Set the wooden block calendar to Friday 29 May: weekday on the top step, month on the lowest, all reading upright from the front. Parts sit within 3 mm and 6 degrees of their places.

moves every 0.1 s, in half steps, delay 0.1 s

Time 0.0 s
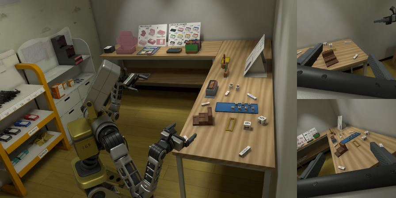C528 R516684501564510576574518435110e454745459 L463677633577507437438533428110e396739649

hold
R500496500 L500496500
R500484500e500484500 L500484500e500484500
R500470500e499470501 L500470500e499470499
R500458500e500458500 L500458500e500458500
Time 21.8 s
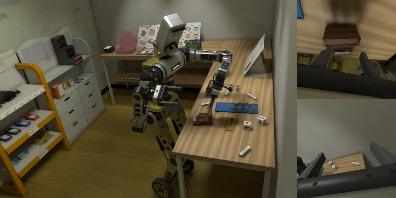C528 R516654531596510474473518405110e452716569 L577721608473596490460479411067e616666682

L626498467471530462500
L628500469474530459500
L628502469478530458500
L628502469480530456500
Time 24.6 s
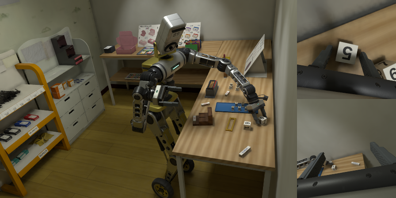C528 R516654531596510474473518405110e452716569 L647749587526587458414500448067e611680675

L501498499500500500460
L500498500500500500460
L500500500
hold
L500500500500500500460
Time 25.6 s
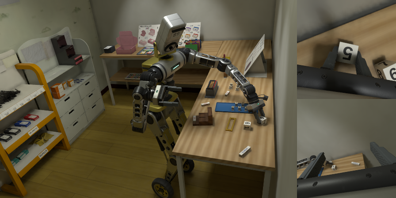C528 R516654531596510474473518405110e452716569 L647748587526587458414500448039e611679676

L498456504e512470516
L496454504
L497470503
L500490500
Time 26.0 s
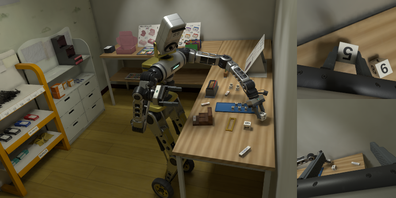C528 R516654531596510474473518405110e452716569 L647740588526587458415500448039e613675678

hold
hold
L486474505501504499500
L471444510504510499500
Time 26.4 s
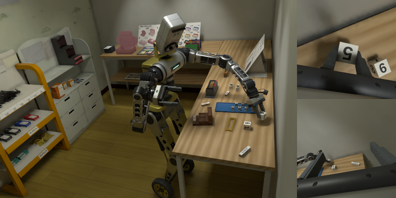C528 R516654531596510474473518405110e452716569 L646738588526587458414501449039e614673679

L458424513510522499500
L445418517518538500500
L432422523524556500500
L419430530527572500500
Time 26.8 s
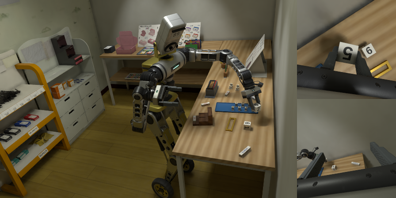C528 R516654531596510474473518405110e452716569 L635721592516591462404507474039e616664684

L405444532525578501500
L398460533522580504500
L393478537519582507500
L392488538516582509500
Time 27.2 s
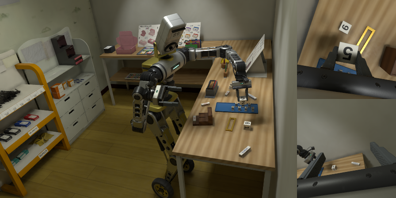C528 R516654531596510474473518405110e452716569 L613711599496597475406505534039e617658685

L389496538511582512500
L386500538508582515500
L387506539502582517500e499510493
L389510538499582520500
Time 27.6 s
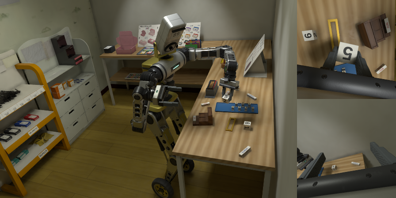C528 R516654531596510474473518405110e452716569 L589711608476596489442495581039e617660685

L392518538496580522500
L395530535493578525500
L403550533490570525500
L416568530489558523500
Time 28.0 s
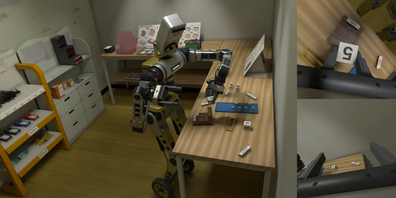C528 R516654531596510474473518405110e452716569 L567718615457590503497495600039e615669681

L437576522491540516500
L457576515495522510500
L478568509498510504500
L493554504
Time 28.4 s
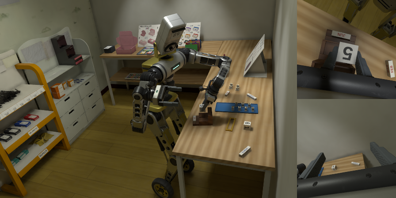C528 R516654531596510474473518405110e452716569 L557734619451587509518499598039e612680680

L500530500
hold
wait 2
L500502500500498500500
L503506500
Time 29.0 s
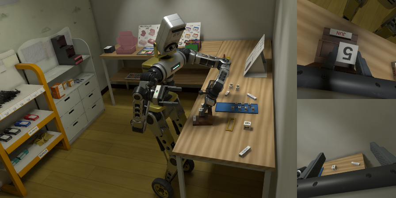C528 R516654531596510474473518405110e452716569 L557738619451587509518500598039e612682680

L501506501
L500506500
L500506500
L500506500
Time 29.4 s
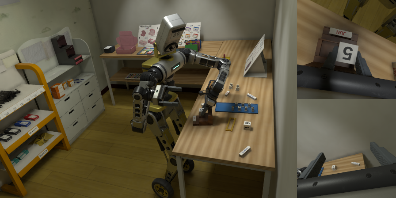C528 R516654531596510474473518405110e452716569 L557739619451587509517500599039e612682680

L500506500
L500506500
hold
hold
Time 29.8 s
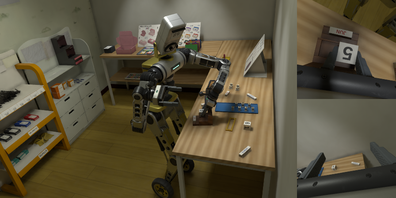C528 R516654531596510474473518405110e452716569 L557741619451587509517500599039e612683680

hold
L500500500500500500517
hold
hold
hold
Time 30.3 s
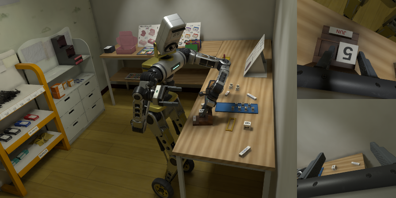C528 R516654531596510474473518405110e452716569 L557741619451587509517500599056e612683680

L501492499
L504478499
L509460498
L511444498
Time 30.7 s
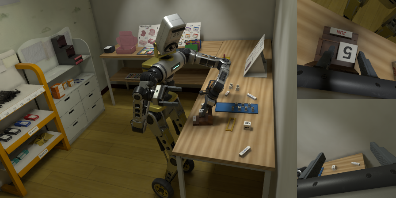C528 R516654531596510474473518405110e452716569 L558736619451587509517500599056e612681681

L529438487496502493500
L553444469490504477500e509444486
L572460451481506461510
L579480445477508448500
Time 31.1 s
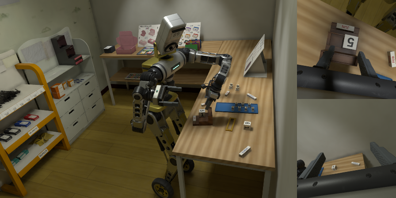C528 R516654531596510474473518405110e452716569 L568725613466594502520505598058e614670678

L585494442476510441500
L587500441476510438500
L587504441478510437500
L587508441481510437500
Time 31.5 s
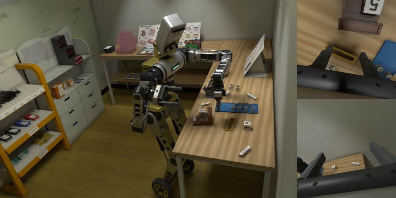C528 R516654531596510474473518405110e452716569 L587724600510599487531510595066e613662672

L585510442481510437500
L584514444482510435500
L581518443486508440500
L579520445489506448500
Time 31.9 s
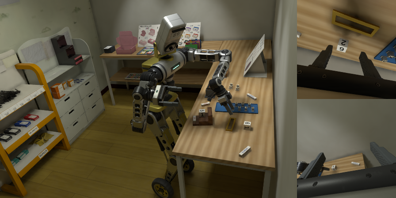C528 R516654531596510474473518405110e452716569 L605727588551582473541504591066e609661664

L566528454492504464500
L546540470497502481500
L525538486499502493500
L510520496
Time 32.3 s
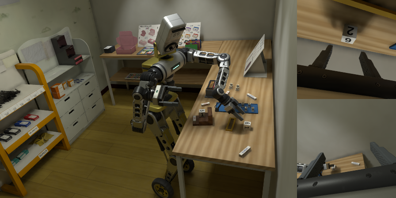C528 R516654531596510474473518405110e452716569 L615733581564571470543500590066e606665659

L500506500
hold
hold
hold
L509522498
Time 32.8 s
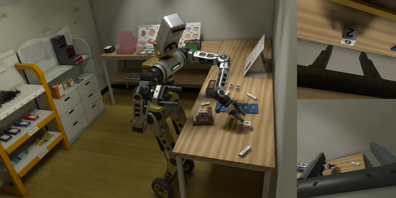C528 R516654531596510474473518405110e452716569 L616734580564571469543500590066e605666659

L517544492
L519552491
L517546492
L513534496
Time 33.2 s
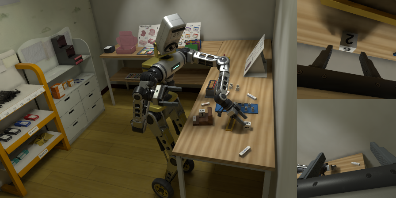C528 R516654531596510474473518405110e452716569 L619743579564571470543500590066e603672657

L509524498
L507518496
L506514495
L503508497
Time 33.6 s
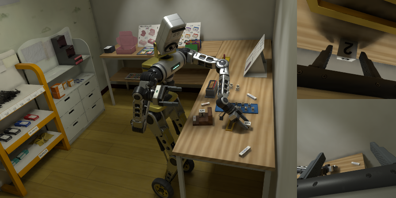C528 R516654531596510474473518405110e452716569 L621748578564571469543500590066e602675656

L500504500
hold
L500500500500500500460
L500500500500500500460
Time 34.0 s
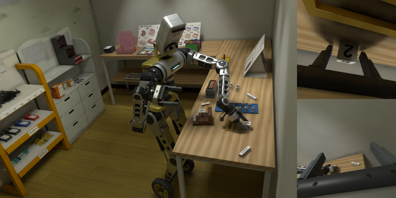C528 R516654531596510474473518405110e452716569 L622749578564571469543500590066e602675656

L500500500500500500460
L500500500500500500490
L499492501500500500490
L497478503500500500490
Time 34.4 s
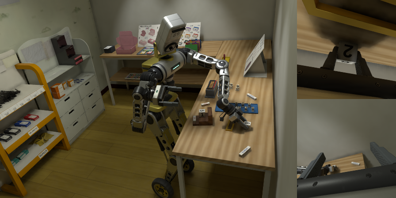C528 R516654531596510474473518405110e452716569 L621749578564571469543500590039e602675656

L496462501
L494454503
L494462503
L499480501
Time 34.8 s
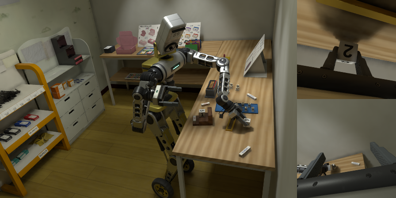C528 R516654531596510474473518405110e452716569 L620741579564571469543500590039e604670658

hold
hold
L500500500
L485498492494496505500
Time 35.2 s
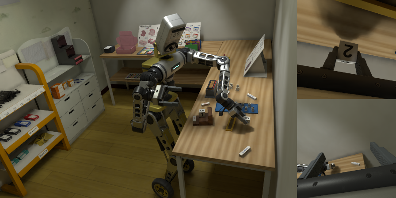C528 R516654531596510474473518405110e452716569 L620739579564571469543500590039e604669658

L459492478485490513500
L439490468473482524500
L434490465458472537500
L437492465451466547500
